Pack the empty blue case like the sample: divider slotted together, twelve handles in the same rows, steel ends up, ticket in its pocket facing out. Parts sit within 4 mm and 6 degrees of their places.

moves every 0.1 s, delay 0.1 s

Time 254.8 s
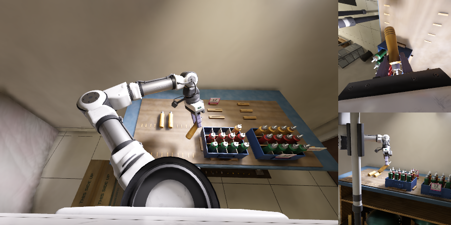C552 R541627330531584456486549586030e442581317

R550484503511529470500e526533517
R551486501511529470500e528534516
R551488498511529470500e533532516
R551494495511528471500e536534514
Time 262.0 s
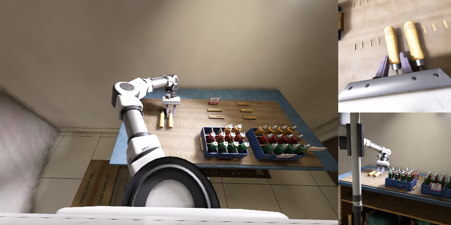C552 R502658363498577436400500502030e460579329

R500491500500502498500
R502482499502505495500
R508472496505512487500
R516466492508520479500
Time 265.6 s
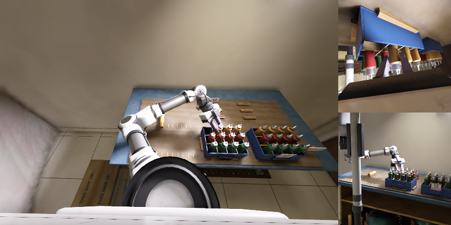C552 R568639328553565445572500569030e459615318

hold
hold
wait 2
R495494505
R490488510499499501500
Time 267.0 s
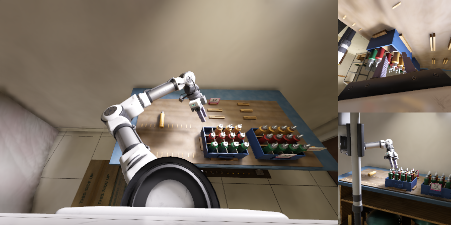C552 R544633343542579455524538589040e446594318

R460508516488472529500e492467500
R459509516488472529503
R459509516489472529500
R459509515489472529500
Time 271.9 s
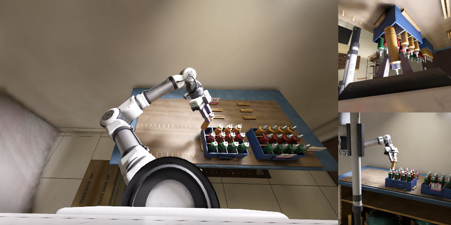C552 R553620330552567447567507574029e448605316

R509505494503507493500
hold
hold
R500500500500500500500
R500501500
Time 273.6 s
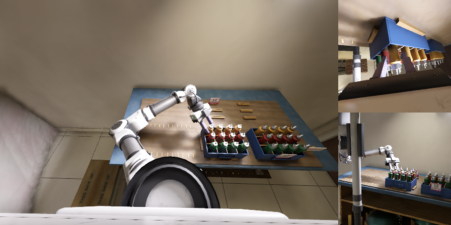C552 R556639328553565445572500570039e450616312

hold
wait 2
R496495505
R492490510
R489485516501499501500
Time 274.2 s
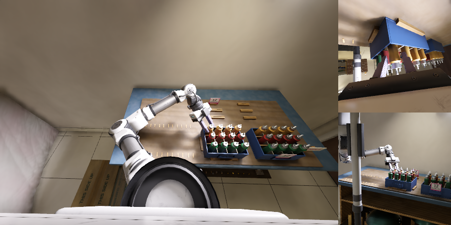C552 R554637330553565445572500570039e450615312

R490483520502497503500
R496486528504493508500
R505491535505489513497e506468520
R513496541507485516500e515463526
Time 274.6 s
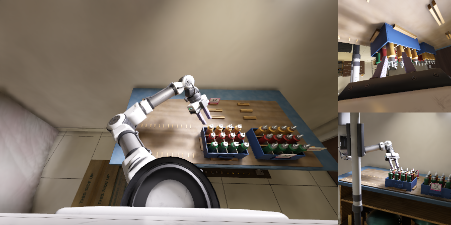C552 R552632341550573453565504576039e451606318

R518499544508484518500e521462527
R521501545509483518500e527463527
R523502545509483518500e534463527
R524504545509483518496e540466525
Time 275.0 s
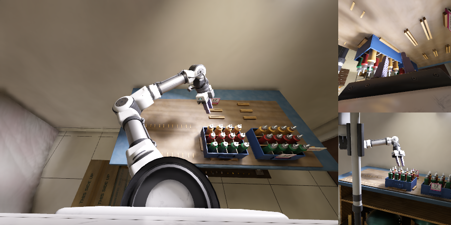C552 R560631360538588473544509589036e462591329

R524505546509483519500e547469523
R525506546509483519500e552470520
R526506546509483519500e558474518
R526507545508484517500e563480513
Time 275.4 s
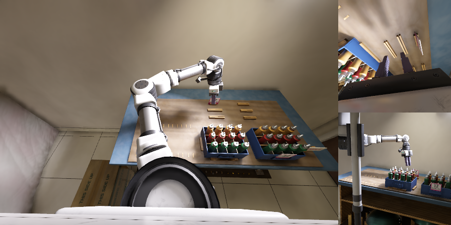C552 R570632379518598491519506598032e483578337

R524508541507485516500e564485507
R518509531506489512500
R512507521504493508500
R505504511
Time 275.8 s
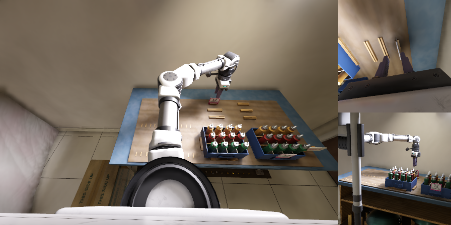C552 R578635392501600499502501600032e505574339

R501502504501499501500
R500501501501500500500
hold
R500502500500500500495
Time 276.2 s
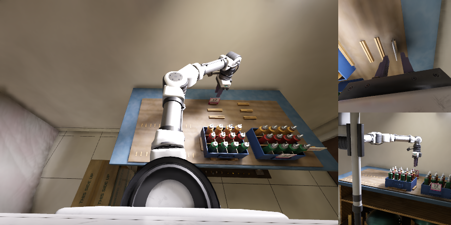C552 R579636393500600501502499600032e507575339

R500507500
R500514500501500501490
R500520500
R500523500501500500486
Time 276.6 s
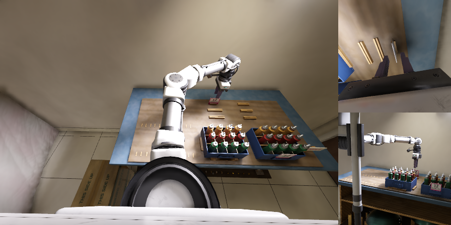C552 R579641393499600501502499600023e507577339

R500522500
R500517500500500500500
R500510500
hold
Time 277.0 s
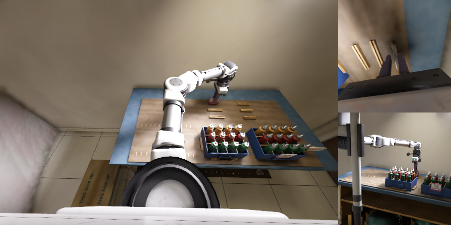C552 R579648393499600501502499600018e507581339

hold
R500500500500500500482
hold
R500500500
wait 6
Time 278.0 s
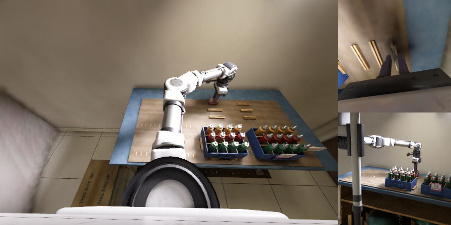C552 R579648393499600501502499600010e507581339

hold
R500499500
R500492500e499492500
R500482500
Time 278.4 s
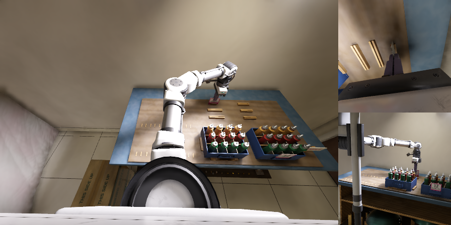C552 R579648393499600501502499600001e507580339

R500471499
R500464496
R499457488e490478500
R498454478e486474500
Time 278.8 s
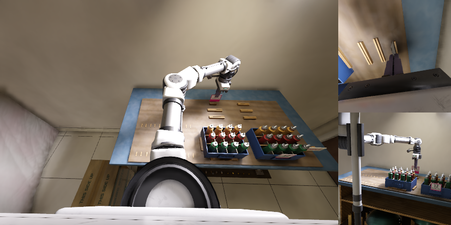C552 R579635392500600502501498600001e505573339

R497456468e479473498
R497462460
R497470453500500501500
R496476449
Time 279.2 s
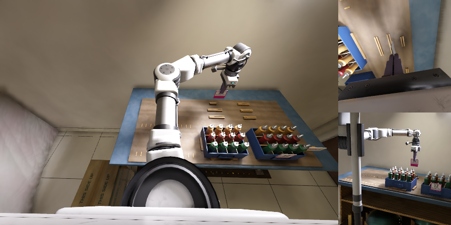C552 R578618378500600502501498600001e496564338

R496482447500500502500e483485496
R496485446500500502500e487484496
R496489444500500503500e490486496
R496491444500500503500e493489497
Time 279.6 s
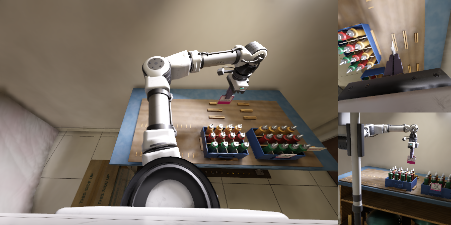C552 R576611356497600503502497600001e490558337

R495494444501500503500e496489497
R496495444e499489497
R496497443500500502500
R496498443500500503500
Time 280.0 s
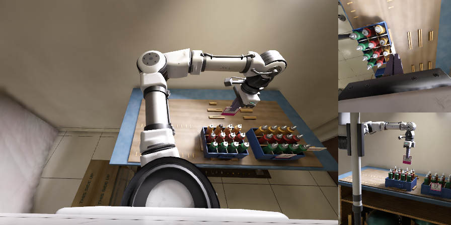C552 R575608333494600505502495600001e489553335

R496499443
R496500444500500502500e513490499
R497502450e514490499
R498505457500500501500e515494500
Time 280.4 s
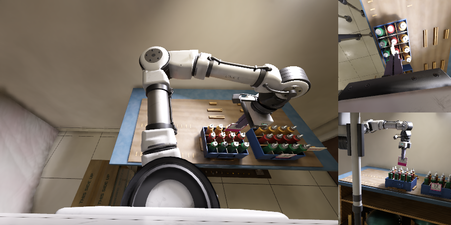C552 R573608310491599506502494600001e494550335

R498515468e513502501
R499526478e511508503
R499539486e510516505
R500546491e510521506
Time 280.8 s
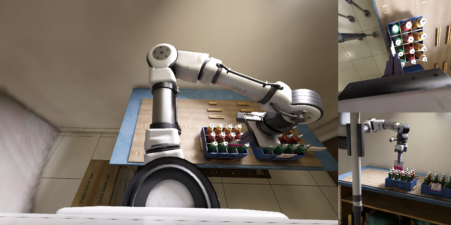C552 R573616298490599506502494600001e499552336

R500540496e507520505
R500527498e504513503
R500513499
R500504500
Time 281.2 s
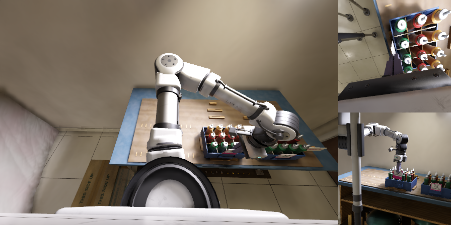C552 R572630297490599506502494600001e501558337

hold
hold
R501499501500500499500
R502499501
R502504501499500499500
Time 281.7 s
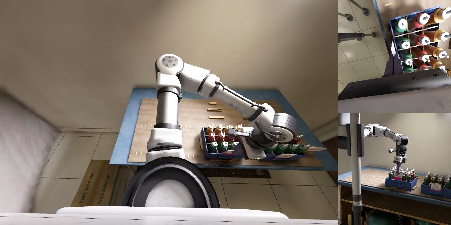C552 R573630297491599506502494600001e501558337

R501509501
R500512502
R500510502
R501507501500500499500
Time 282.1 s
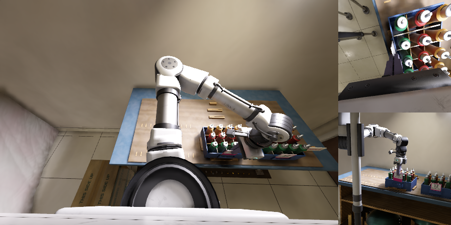C552 R573634297492600505502495600001e501561338

R502505501501500498500
hold
R501502501500500498500
R500501501500500498500
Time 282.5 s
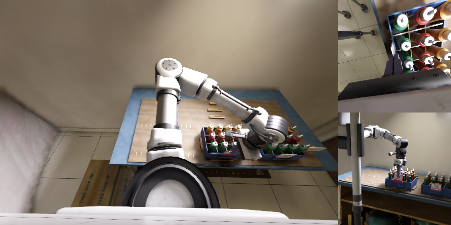C552 R573636298493600506502494600001e500562338

R500501501500500498500
R499501500500500498500
R499502500500500498500
R499502500501500498500
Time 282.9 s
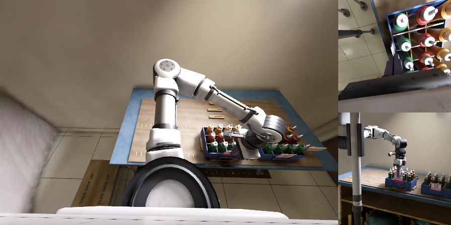C552 R573636298496600505502495600001e498563338

R499502500501500498500
R499503501500500498500
R499504501499500498500
R499505501498500498500
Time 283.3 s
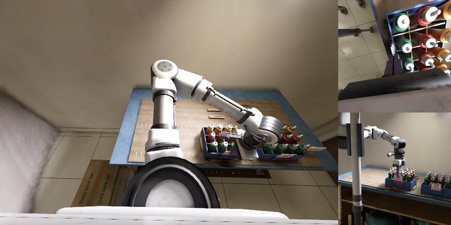C552 R573637298499600505502495600001e496564338

R499506501497500499500
R499507501497500500500
R499507501497500500500
R500507500498500500500
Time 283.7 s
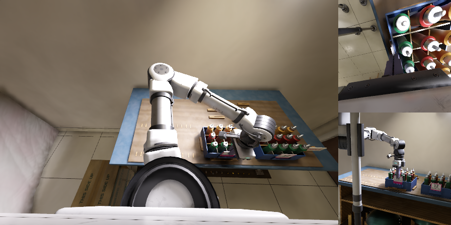C552 R572640298501600501502499600001e493567338

R500507500498500500500
Re500501500
hold
hold
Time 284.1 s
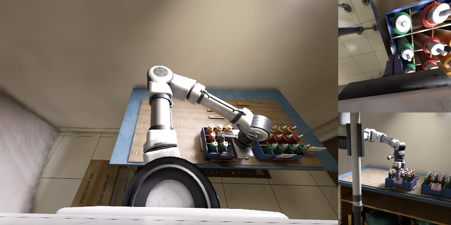C552 R572642298501600499502501600001e493568338

hold
R500501500500500500510
R500501500500500500509
hold
hold
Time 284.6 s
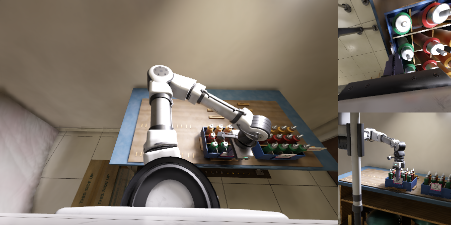C552 R572642298500600499502501600011e493568338

R500496500
R500489500
R500478500
R500465500e497480497
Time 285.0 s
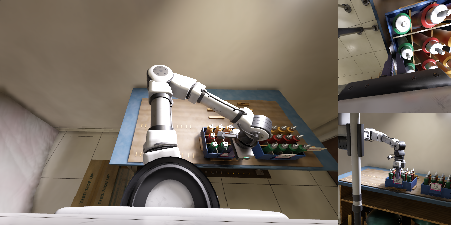C552 R572639298501600499502501600010e492566338

R500456502500500500512e495477496
R500452503e494476495
R500452506500500500538e493479495
R500451508e494478494
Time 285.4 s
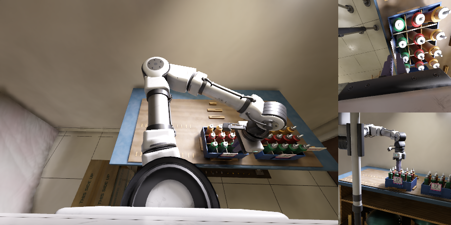C552 R572621299501600499502501600025e490557336

R500452510500500500539e496479493
R500454510
R501461509500500500519
R501472507
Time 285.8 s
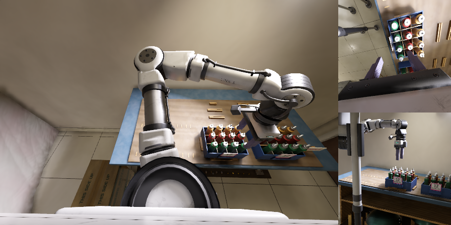C552 R572602303501600499502501600078e487549334

R500484504
hold
R500499500
hold
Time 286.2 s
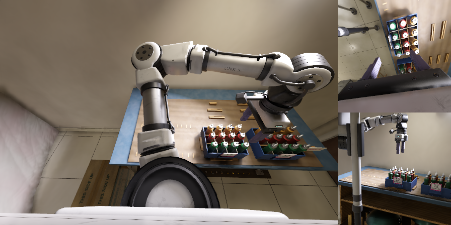C552 R572596304501600499502501600080e487548334

hold
hold
hold
hold
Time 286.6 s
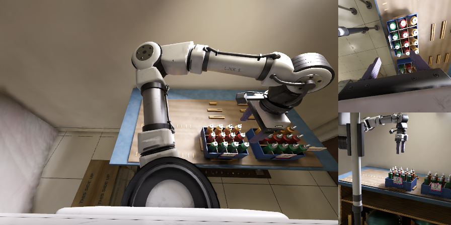C552 R573596304501600499502501600080e487548334

hold
hold
hold
hold
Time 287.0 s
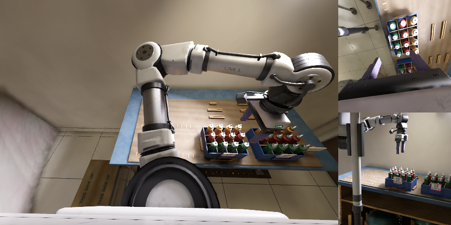C552 R573596304501600499502501600080e487548334

done
